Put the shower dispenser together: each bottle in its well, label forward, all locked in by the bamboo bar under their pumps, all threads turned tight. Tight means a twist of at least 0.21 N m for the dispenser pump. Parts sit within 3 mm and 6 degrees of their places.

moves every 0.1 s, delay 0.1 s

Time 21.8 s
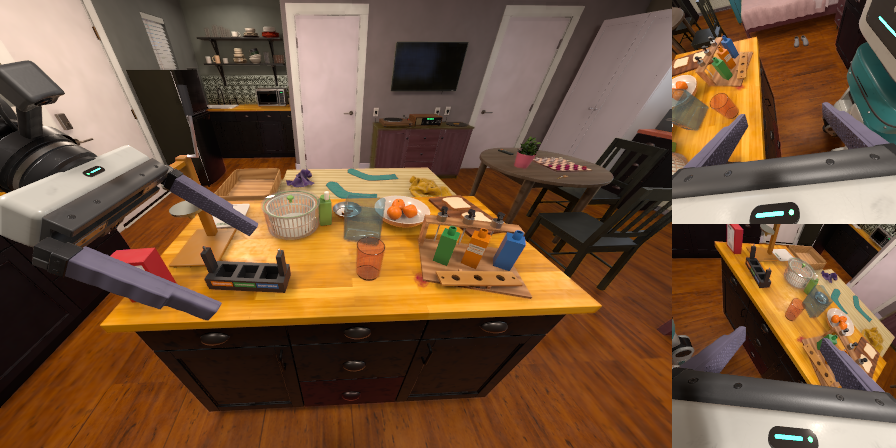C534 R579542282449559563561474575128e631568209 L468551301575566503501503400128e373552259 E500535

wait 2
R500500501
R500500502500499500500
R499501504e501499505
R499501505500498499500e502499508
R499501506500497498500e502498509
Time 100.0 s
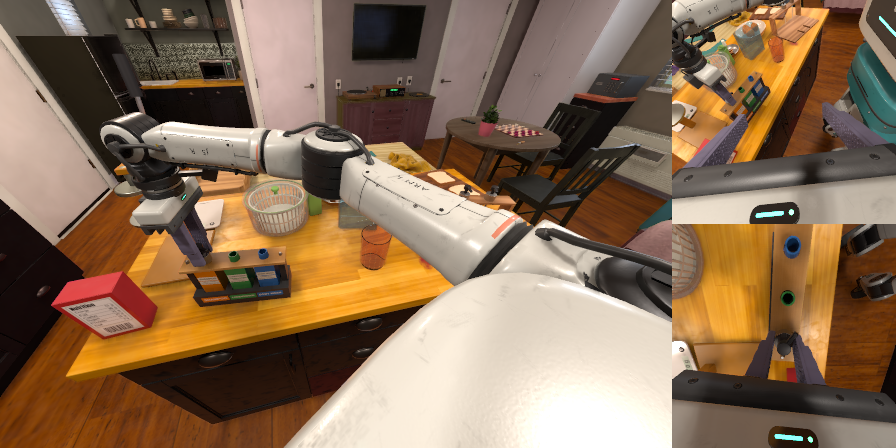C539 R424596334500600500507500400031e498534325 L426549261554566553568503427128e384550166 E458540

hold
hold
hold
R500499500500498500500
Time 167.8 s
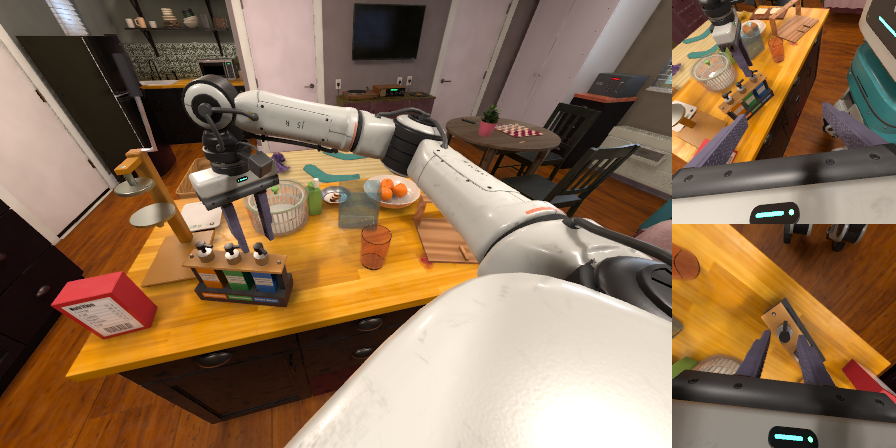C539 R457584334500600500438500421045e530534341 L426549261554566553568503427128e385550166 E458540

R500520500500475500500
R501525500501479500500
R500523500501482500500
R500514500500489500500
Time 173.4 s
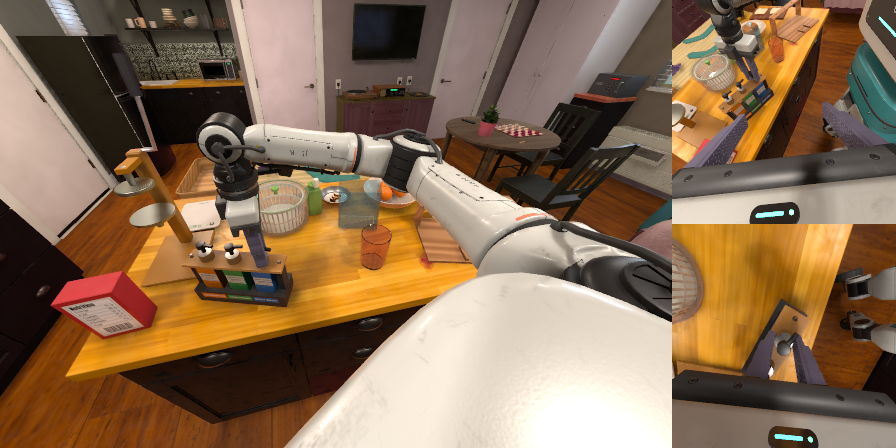C539 R457596334500600500530501405045e531542341 L426549261554566553568503427128e384550166 E458540

R500498500499499500500
R500489500500493500500
R500479500500487500500
R500474500500484500500e497484500
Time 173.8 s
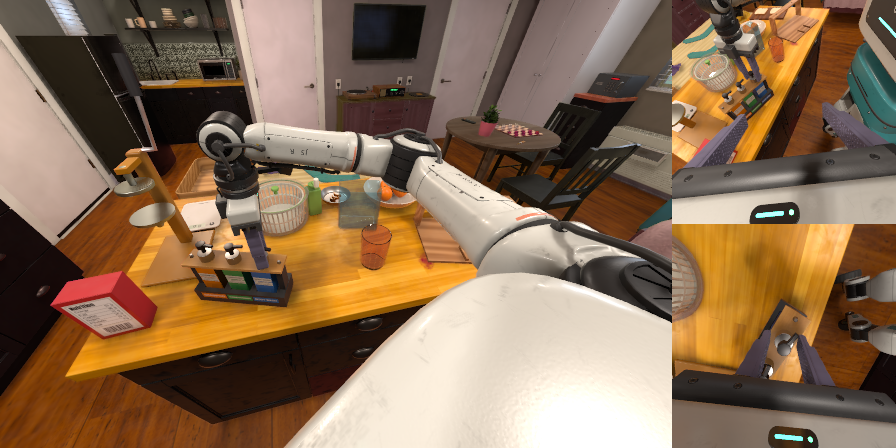C540 R457593334500600500537500407045e531540341 L426549261554566553568503427128e385550166 E458540

R500476500500482500500e499479500 Le500498500
R500485500500473500500e501483500
R500495500500463500500e499492499 Le500502501
R500500500500454500500e501499500
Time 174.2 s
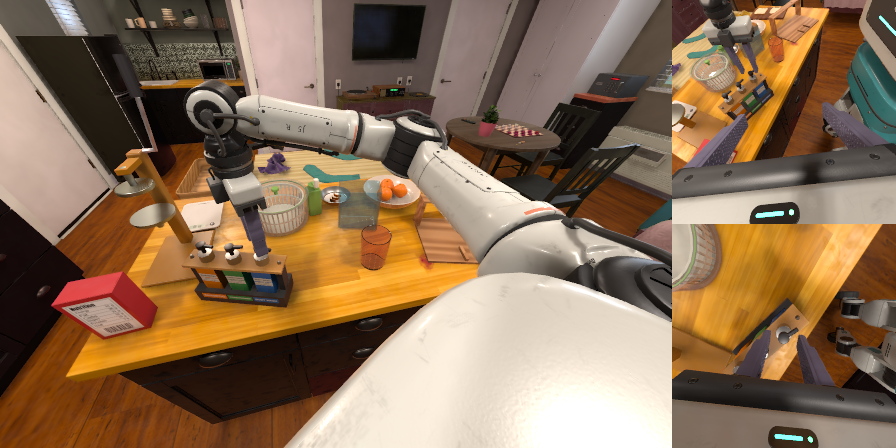C539 R457586334500600500567500425045e530534341 L426550261554566553568503427128e385550166 E458540

R500501500500449500500
R500500500500447500500
R500501500500447500500
R500500500500447500500
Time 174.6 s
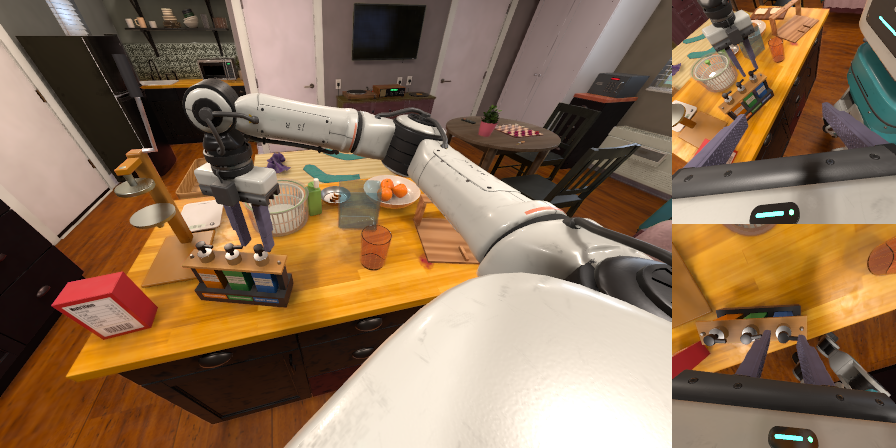C539 R457586334500600500600500492045e530534341 L426549261554566553568503427128e385550166 E458540

R500500500500447500500
R500500500500447501500
R500500500500447501500
R500500500500447500500
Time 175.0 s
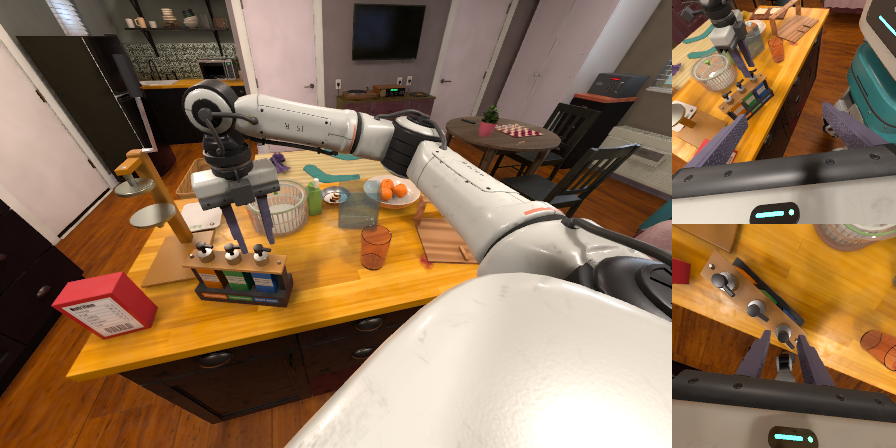C539 R457586334500600500576500565045e530535341 L426549261554566553568503427128e385550166 E458540

R500500500500447500500
R499500500500446500500
R500500500500446500500
R500500500500447500500
